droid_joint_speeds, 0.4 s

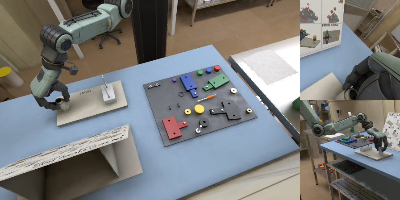R joints 15 21 84 -15 -72 26, 690 -203 67, 0 1 -100, 76 -65 0, 24, tips 19 33 148, 31 75 149, 8 77 150, -14 51 67. Torso joints 751. Base. Camera 936 246 600, -51 -14 -85, -20 98 -4

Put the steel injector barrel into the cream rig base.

[-0.23, 0.26, -0.41, -0.66, -0.51, 1.44, 0.92, 0.000, 0.000, 0.000, 0.000, 0.000, 0.000, 0.000, 0.000, 0.000, 0.000, 0.000, 0.000, 0.000, 0.000, 0.000, 0.000]
